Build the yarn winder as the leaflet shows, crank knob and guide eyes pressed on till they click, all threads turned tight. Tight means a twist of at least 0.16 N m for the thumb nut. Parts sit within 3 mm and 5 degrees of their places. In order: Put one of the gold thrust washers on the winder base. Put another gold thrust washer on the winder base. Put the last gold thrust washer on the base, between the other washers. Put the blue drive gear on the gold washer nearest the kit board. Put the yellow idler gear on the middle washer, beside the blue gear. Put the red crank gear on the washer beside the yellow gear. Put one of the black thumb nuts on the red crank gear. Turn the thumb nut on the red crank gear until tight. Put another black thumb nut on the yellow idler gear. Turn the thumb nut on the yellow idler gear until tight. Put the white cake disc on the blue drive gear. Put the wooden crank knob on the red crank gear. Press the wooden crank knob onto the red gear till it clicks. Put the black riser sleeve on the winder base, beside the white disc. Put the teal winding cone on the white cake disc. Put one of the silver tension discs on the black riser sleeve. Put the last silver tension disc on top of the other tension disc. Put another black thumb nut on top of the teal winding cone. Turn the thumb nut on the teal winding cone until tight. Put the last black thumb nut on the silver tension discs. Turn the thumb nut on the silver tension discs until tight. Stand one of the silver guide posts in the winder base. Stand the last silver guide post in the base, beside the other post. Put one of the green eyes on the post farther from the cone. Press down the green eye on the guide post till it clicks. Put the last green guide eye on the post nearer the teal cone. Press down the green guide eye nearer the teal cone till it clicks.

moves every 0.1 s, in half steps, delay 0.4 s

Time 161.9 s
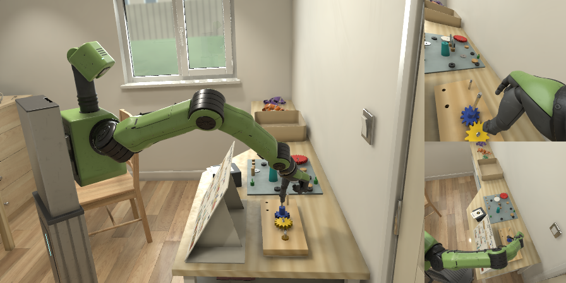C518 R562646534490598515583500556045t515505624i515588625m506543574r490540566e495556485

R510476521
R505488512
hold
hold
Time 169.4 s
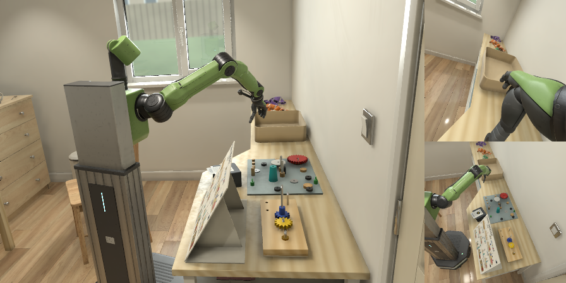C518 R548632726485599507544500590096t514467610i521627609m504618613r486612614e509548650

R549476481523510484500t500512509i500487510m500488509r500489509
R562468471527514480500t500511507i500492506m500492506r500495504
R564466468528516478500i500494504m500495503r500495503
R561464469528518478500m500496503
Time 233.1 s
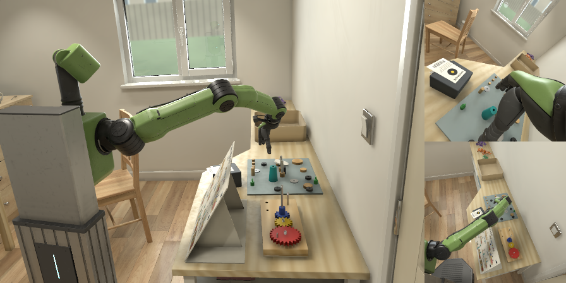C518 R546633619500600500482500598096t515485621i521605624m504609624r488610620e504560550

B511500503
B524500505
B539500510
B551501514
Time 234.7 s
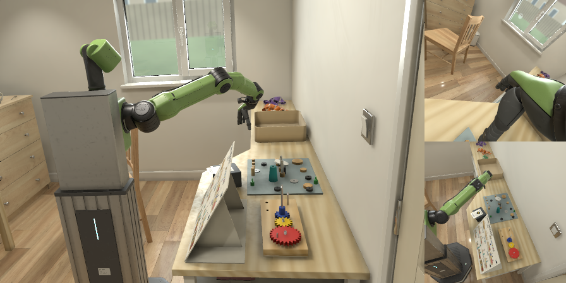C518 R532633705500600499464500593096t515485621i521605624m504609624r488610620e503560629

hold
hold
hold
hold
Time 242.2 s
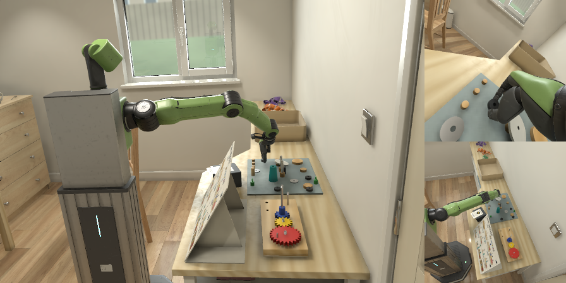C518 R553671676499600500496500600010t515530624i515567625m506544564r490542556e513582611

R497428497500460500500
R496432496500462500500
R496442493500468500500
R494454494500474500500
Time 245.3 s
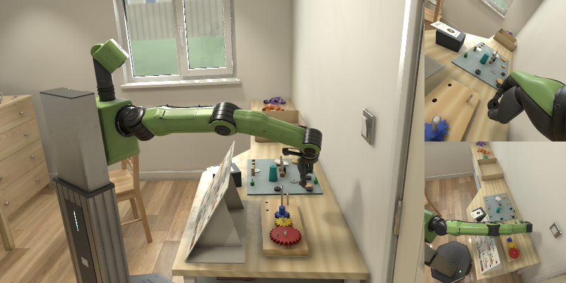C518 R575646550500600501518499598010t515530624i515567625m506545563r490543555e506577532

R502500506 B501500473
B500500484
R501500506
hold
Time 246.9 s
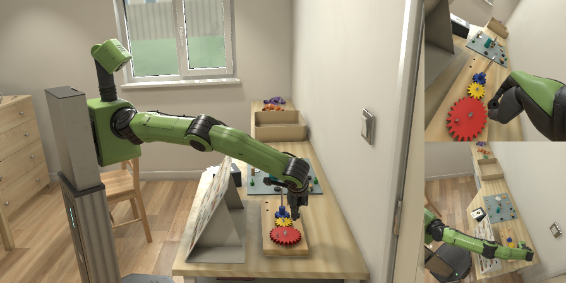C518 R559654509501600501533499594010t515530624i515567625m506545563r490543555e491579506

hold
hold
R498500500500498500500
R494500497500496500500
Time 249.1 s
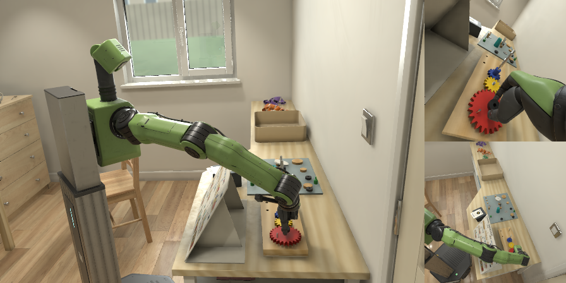C518 R551663507500600501528499596011t515529625i515566625m506545563r490543555e488583502

R500498500500498500500
R500494500500496500500
R500490500500494500500
R500488500
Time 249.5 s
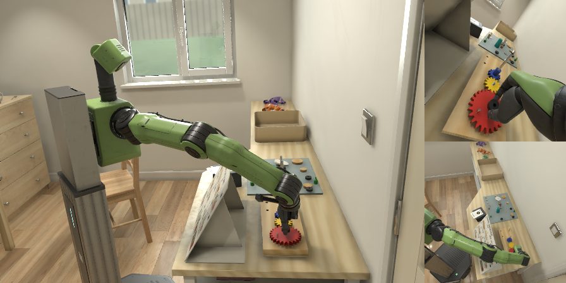C518 R551663507500600501527499596011t515529625i515566625m506545563r490543555e488583502

R500490500500498500500t501515495i502488496
hold
hold
hold
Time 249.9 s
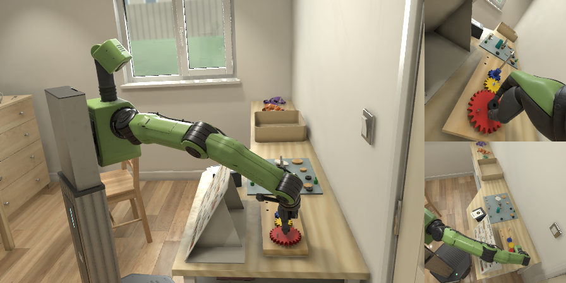C518 R551662507500600501525499597011t515529625i515566625m506545563r490543555e488582503

R498500502500498500500
R498502504498494498500
R497504506498490498500
R499506506498494498500
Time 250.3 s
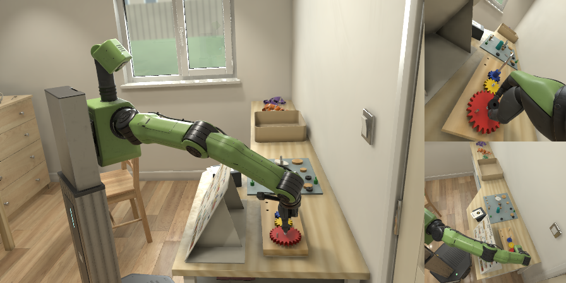C518 R551661507500600502524499597011t515530624i515567625m506545563r490543555e489582503

R498508504498502500500
R498510500
R498508500500506500500
R500508500
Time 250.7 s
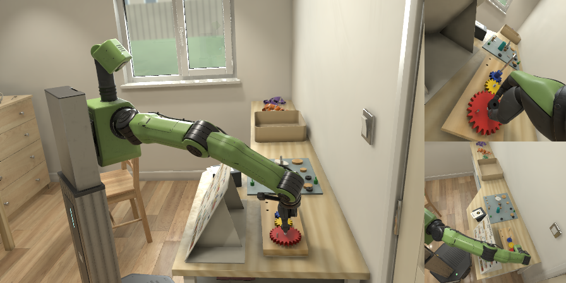C518 R551662508501600501519499598011t515530624i515567625m506545563r490543555e489582503

R500506500500504500500
R500506500500504500500
R500506500500506500500
hold
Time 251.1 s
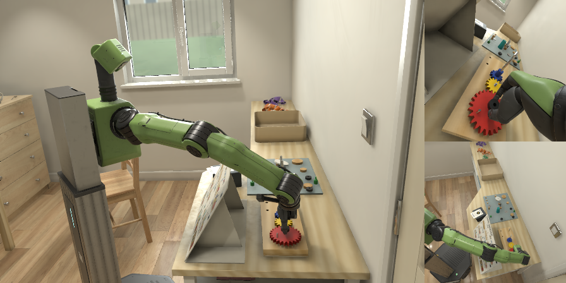C518 R551664508501600500523500597011t515530624i515567625m506545563r490543555e489582503

hold
Rm500500501
Rt500501499i500499499m500500502r500499501
Rt500495500i501505500m500500503r500499502
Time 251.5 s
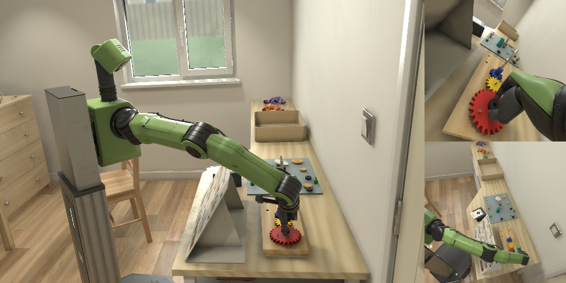C518 R551665508500600500525500597011t514530624i515566625m506545563r490543555e488583503

Rt496496500i504504500r500499503
Rt490500500i510501500m500500502
Rt485505500i513495500m500500502r500500502
Rt486508500i512493500
Rt495509500i506492500m500500502r500500501
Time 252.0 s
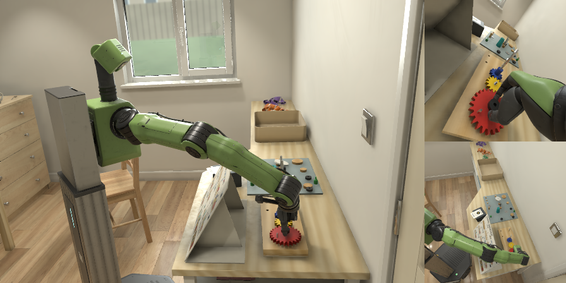C518 R551665508500600500526500597015t514527624i516569624m506545565r490542557e488583502

Rt505512499i498489498r500500501
Rt511514498i493486496r500500501
Rt513510500i493489497r500500501
R498500502t513509499
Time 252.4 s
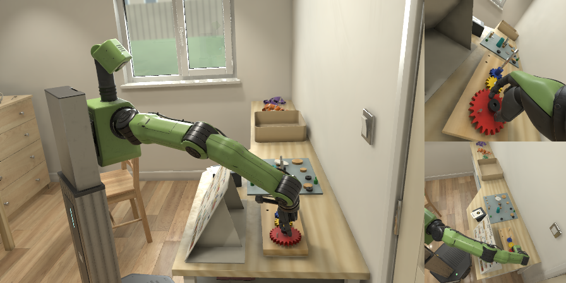C518 R551665508500600500526500597006t497533624i531564625m506545568r490542559e488583502

Ri494490496m500500501
Rt513510497r500500501
Rt514511496i494490495
Rt515513495i494489495
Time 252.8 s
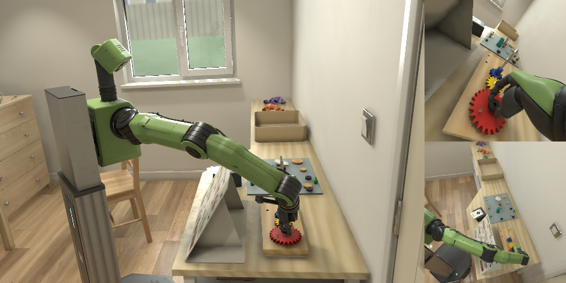C518 R551665508500600500526500597002t501536624i528560625m506545569r490542560e488583502

Ri493488495
Rt513515495
Rt511517495i497486496
Rt506501499i498501500
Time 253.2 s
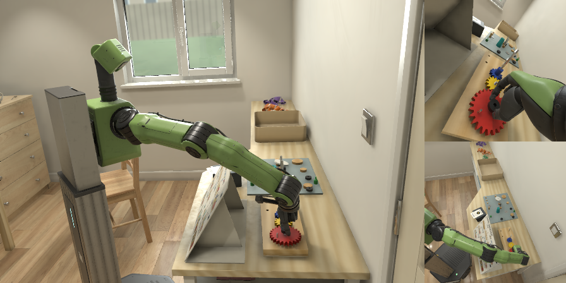C518 R551665508500600500525500597007t505532624i524563625m506545570r490542561e488583502

Rt504499499i499503500
Rt502496500i499505500
Rt499497500i501504500
R500500500t492499500i507501500
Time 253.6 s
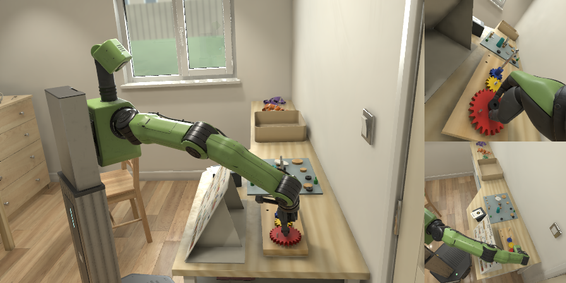C518 R551665508500600500525500597012t513529625i515566625m506545570r490542561e488583502

Rt486504500i513496500
Rt484508500i515493500
Rt490509500i509492500
Rt500511499i501490498
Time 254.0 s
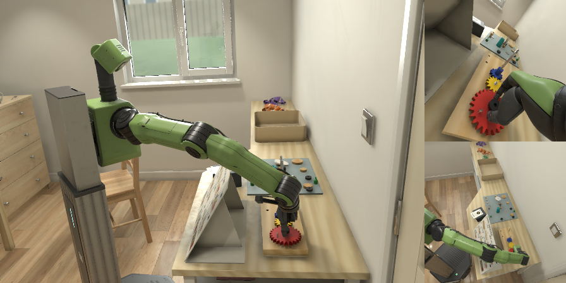C518 R551665508500600500525500597017t514525624i515571625m506545570r490542561e488583502

Rt509514499i494487497
Rt512514498i493486496
Rt513509499i494490497
Rt513509498
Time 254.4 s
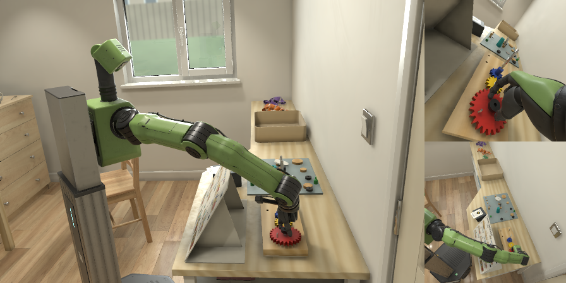C518 R551665508500600500526500597004t498535624i531562625m506545570r490542561e488583502

Rt514510498i494490496
Rt514511497i494490495
Rt514512496i493489495
Rt514514495i493488495
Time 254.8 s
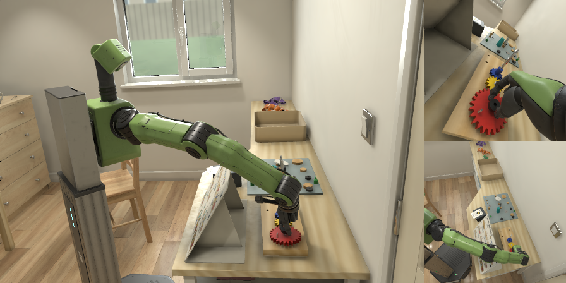C518 R551665508500600500526500597002t501535624i528560625m506545570r490542561e488583502

Rt514515495i494487495
hold
Rt511518494
Rt504500499i498502500
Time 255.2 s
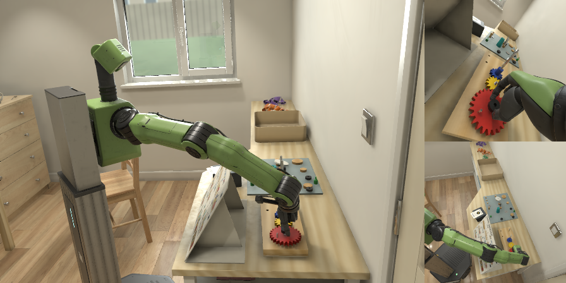C518 R551665508500600500525500597009t507530624i521564625m506545570r490542561e488583502

Rt503497499i498504500
Ri499504500
Rt495498500i504502500
Rt488501500i511499500
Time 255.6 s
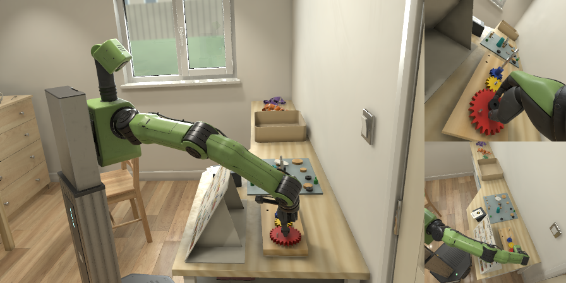C518 R551665508500600500525500597012t513529625i516566625m506545570r490542561e488583502

Rt484506500i515494500
Rt487508500i513493500
Rt496510500i505491499
Rt505513499i496488497
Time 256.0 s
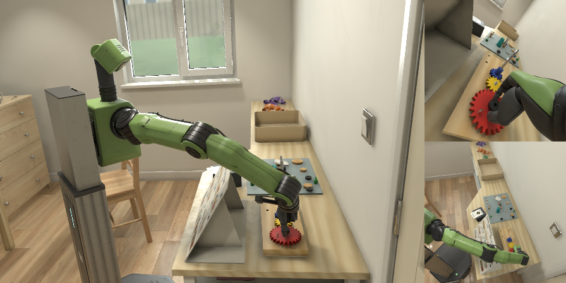C518 R551665508500600500526500597017t512526624i517570625m506545570r490542561e488583502

Rt511515498i492485495
Rt513510499i493489497
Rt513510499i494490497
Rt513510498i494490496
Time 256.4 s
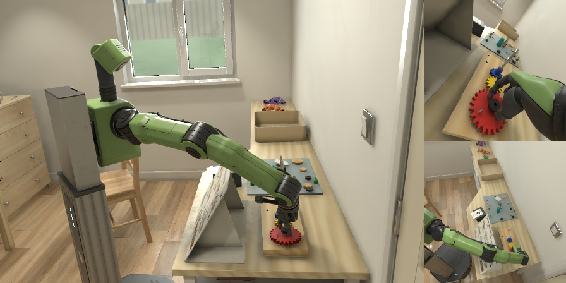C518 R551665508500600500526500597004t499534624i531561624m506545570r490542561e488583502

Rt514511497i494489495
Rt514512496i493489495
Rt514513495i493488495
Rt514515495i494487495
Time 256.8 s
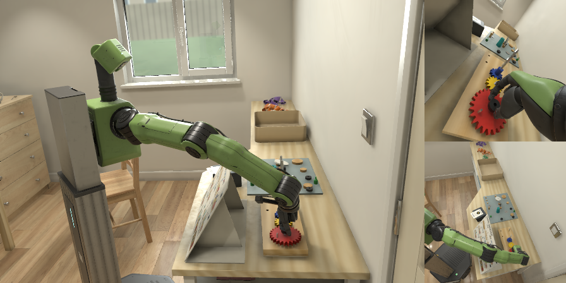C518 R551665508500600500526500597004t502534625i527562625m506545570r490542561e488583502

Rt513517495i496486495
hold
Rt504501499i498500500
Rt501498499i499503500
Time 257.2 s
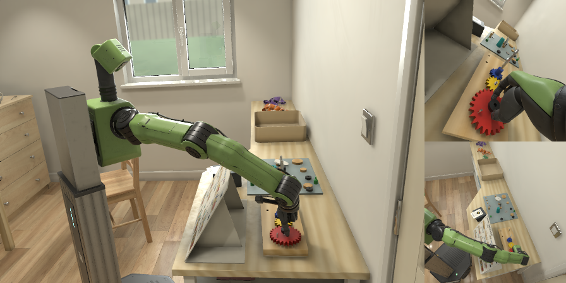C518 R551665508500600500525500597010t508530624i520565625m506545570r490542561e488583502

Rt501497499i500504500
Rt498498500i502503500
Rt491500500i508500500
Rt485505500i514496500
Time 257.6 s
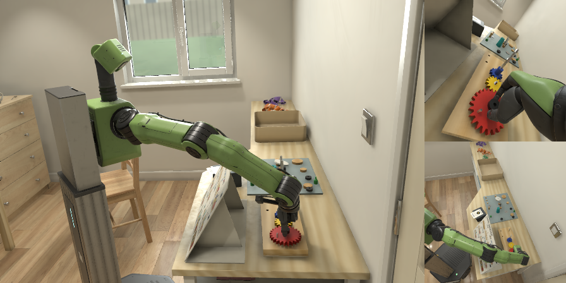C518 R551665508501600500525500597013t515528625i515568625m506545570r490542561e488583502

Rt484508500i514492500
Rt491509500i508492500
Rt502511499i499490498
Rt510514498i493487496
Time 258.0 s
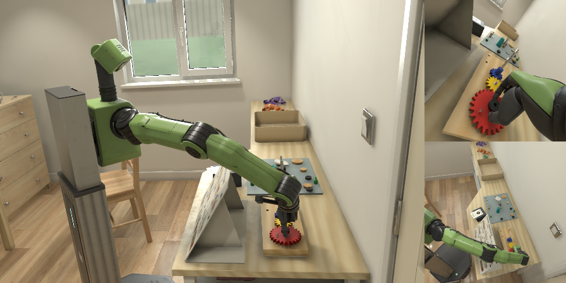C518 R551665508500600500526500597017t510526624i520570625m506545570r490542561e488583502

Rt513515497i493486495
Rt514509499i495490497
Ri495490497
Rt514510498i494490496
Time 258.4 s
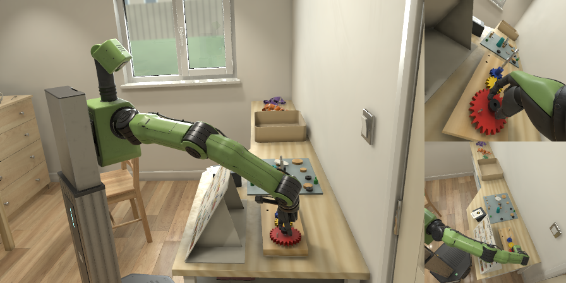C518 R551665508501600500526500597002t499536624i529560624m506545570r490542561e488583502

Rt514511497i493490495
Rt514512496i493489495
Rt514514495i494488495
Ri495487495
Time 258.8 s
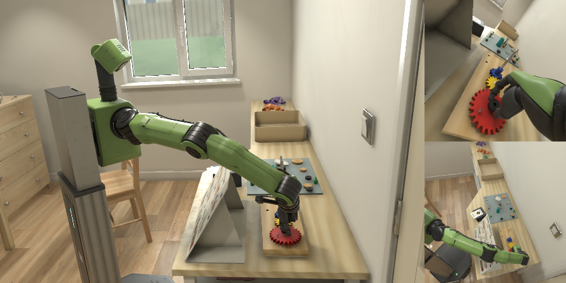C518 R551665508501600500526500597004t503534625i527561625m506545570r490542561e488583502

Rt511516494
Ri499486496
Rt504499499i498503500
Rt502496500i498505500
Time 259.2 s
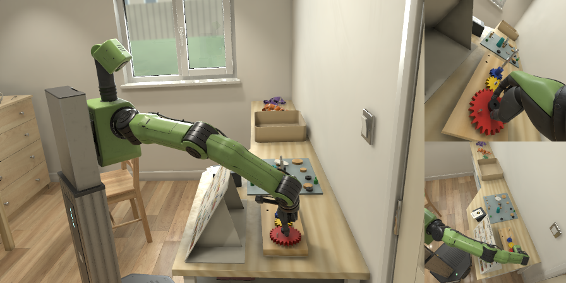C518 R551665508500600500525500597010t509530625i520565625m506545570r490542561e488583502

Rt500496500i499505500
Rt494498500i505502500
Rt487502500i512498500
Rt484507500i515493500
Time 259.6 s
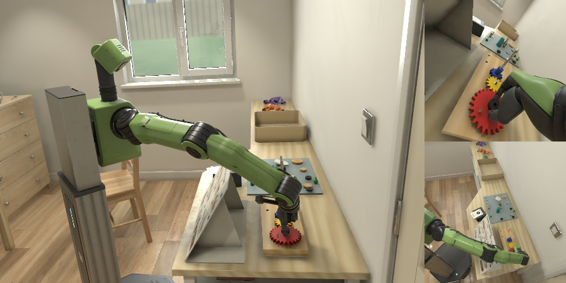C518 R551665508500600500525500597014t515528624i515568625m506545570r490542561e488583502

Rt488509500i511492500
Rt498511500i503491499
Rt508513499i496488497
Rt512515498i493486496
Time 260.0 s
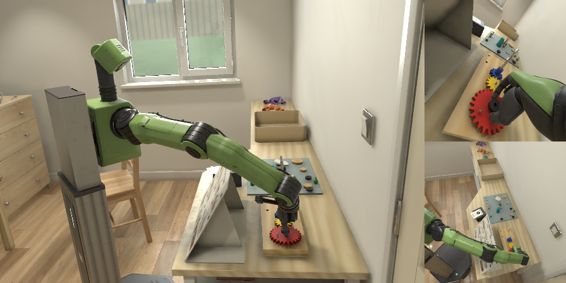C518 R551665508500600500526500597015t506527624i523569625m506545570r490542561e488583502

Rt513509499i494490497
Rt513509499
Rt514509498i494490496
Rt514511497i494490496
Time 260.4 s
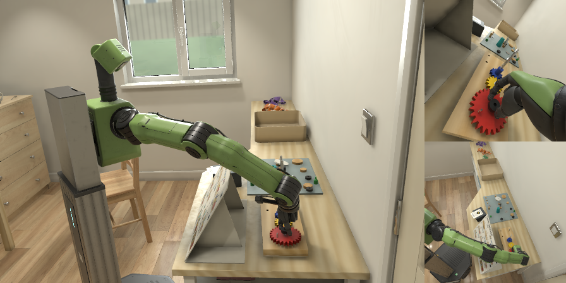C518 R551665507501600500526500597001t500536625i529560624m506545570r490542561e488583502

Rt514512496i493490495
Rt514513495i493489495
Rt513515495i494488495
Rt512516494
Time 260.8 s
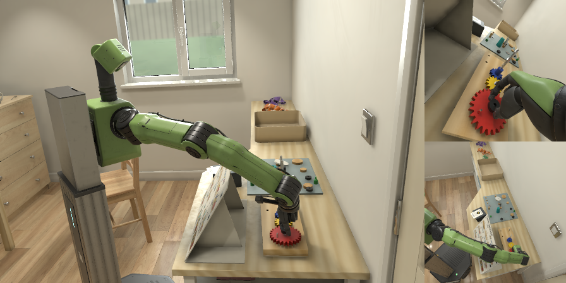C518 R551665508500600500525500597005t503533625i526561625m506545570r490542561e488583502

Ri499486496
Rt504500499i498501500
Rt503497500i498504500
Rt502497500i499505500
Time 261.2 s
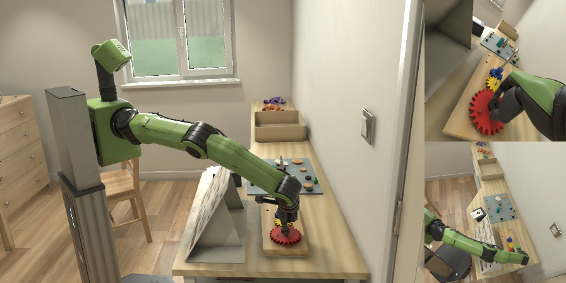C518 R551665508500600500525500597011t511529625i517565625m506545570r490542561e488583502

R500500500t497498500i503503500
Rt489501500i509500500
Rt484505500i514495500
Rt485508500i513492500
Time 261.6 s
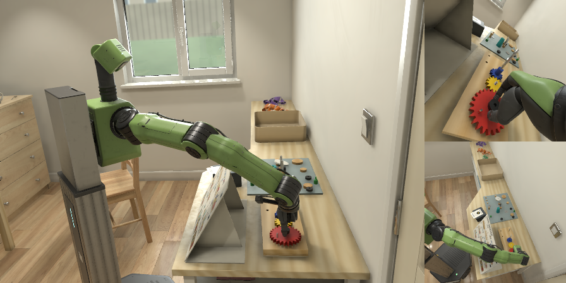C518 R551665508500600500525500597015t515527624i515569625m506545570r490542561e488583502

Rt494509499i507491499
Rt504512499i498489498
Rt511515498i493486496
Rt514510500
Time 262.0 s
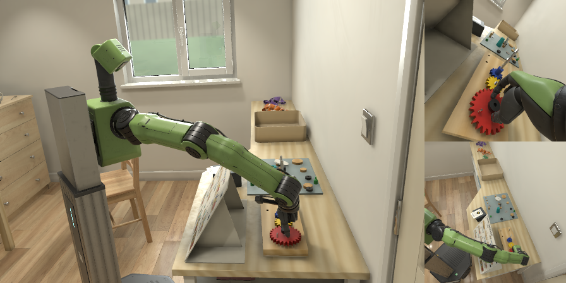C518 R551665508501600500526500597013t502528625i527568625m506545570r490542561e488583502

Rt513509499
Rt513510498i494490496
Rt513510497i493490495
Rt514511496i493490495
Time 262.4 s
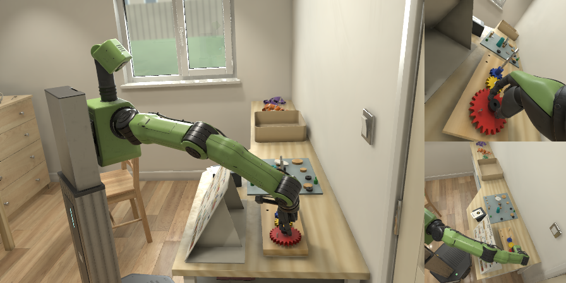C518 R551665508501600500526500597001t500536624i529560625m506545570r490542561e488583502

Rt514513496i493489495
Rt514514495i494488495
Rt513516495i495487496
Rt512517495
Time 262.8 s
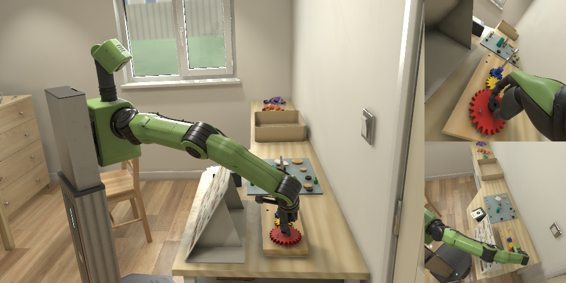C518 R551665508501600500525500597006t503533624i525562625m506545570r490542561e488583502

Rt506501499i497500500
Rt503499499i498502500
Rt502497499i498504499
Rt499497500i501503500
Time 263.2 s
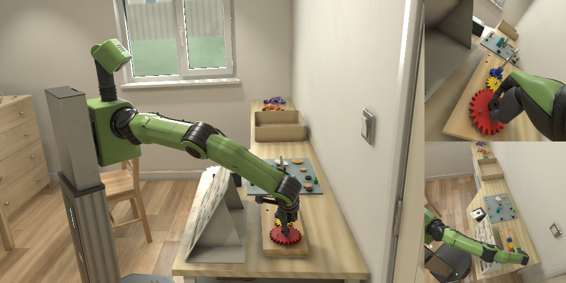C518 R551665508501600500525500597011t511529625i517566625m506545570r490542561e488583502

Rt492499500i507501500
Rt486503500i513497500
Rt484508500i515493500
Rt490509500i509492500
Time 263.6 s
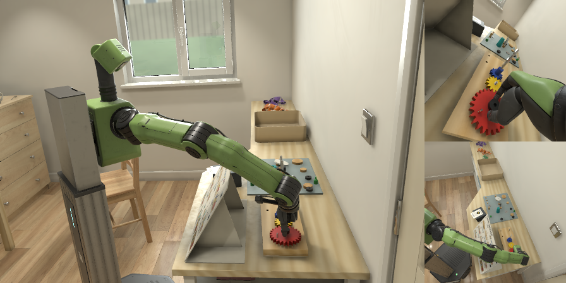C518 R551665508501600500526500597016t515527624i514570625m506545570r490542561e488583502

Rt500511500i501490499
Rt509514499i494487497
Rt513515498i493486495
Rt514510499i494489496
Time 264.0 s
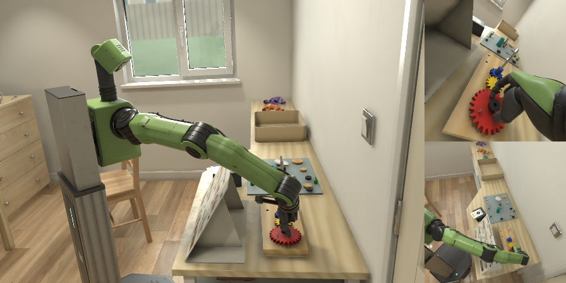C518 R551665508501600500526500597011t499530624i530566625m506545570r490542561e488583502

hold
Rt514510498i494489496
Rt514511496i493489495
Rt515512496i493489495
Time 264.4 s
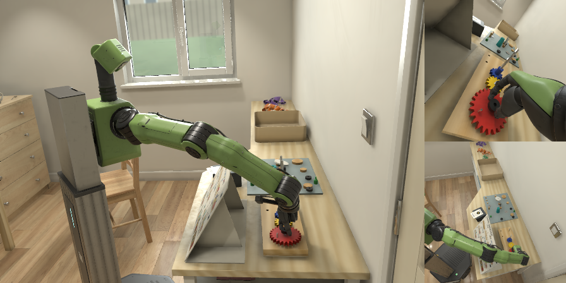C518 R551665508501600500526500597002t501536625i528561625m506545570r490542561e488583502

Rt515514495i493488495
Rt514515495i494487495
hold
Rt511518494
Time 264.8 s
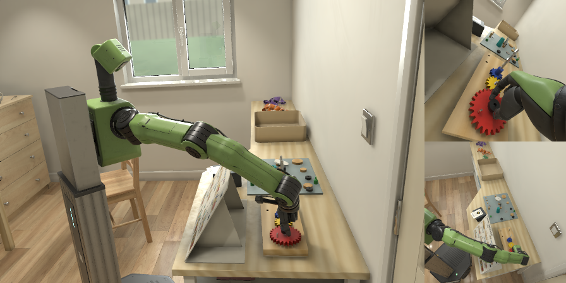C518 R551665508501600500525500597007t504532624i524563625m506545570r490542561e488583502

Rt505500499i499501500
Rt502497499i499504500
Rt500497500
Rt495498500i504502500
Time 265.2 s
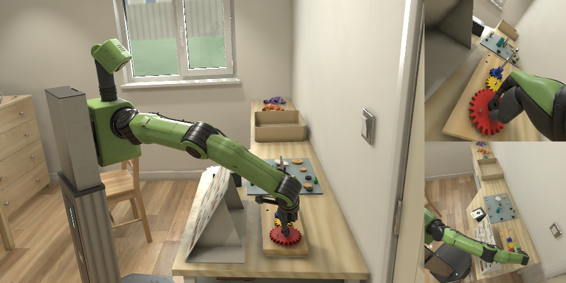C518 R551665508501600500525500597012t513529625i515567625m506545570r490542561e488583502

Rt488502500i511499500
Rt484506500i515494500
Rt486508500i513492500
Rt496510500i505491499
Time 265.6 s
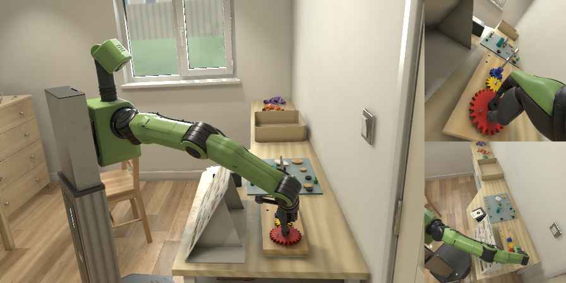C518 R551665508501600500526500597016t515526624i515570625m506545570r490542561e488583502

Rt506513499i497488498
Rt512515498i492486496
Rt513510499i493490497
Rt513509499
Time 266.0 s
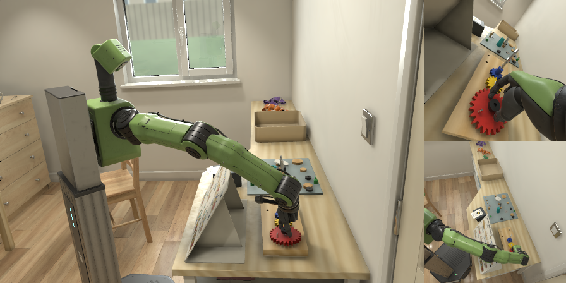C518 R551665508501600500526500597006t498533625i531563625m506545570r490542561e488583502

Rt513510498i494490496
Rt513511497i494490495
Rt514512496i494490495
Rt513514495i494489495
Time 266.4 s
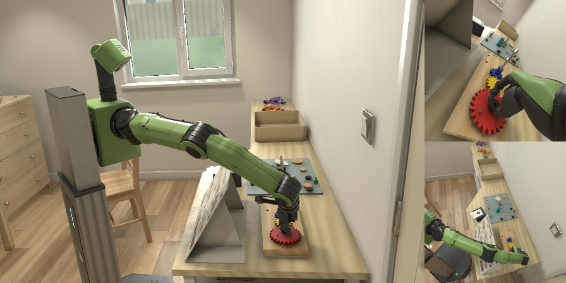C518 R551665508501600500526500597003t501535625i528560625m506545570r490542561e488583502

Rt513515495i495488495
Rt511516494i495486495
Rt510517494
Rt504500499i498501500
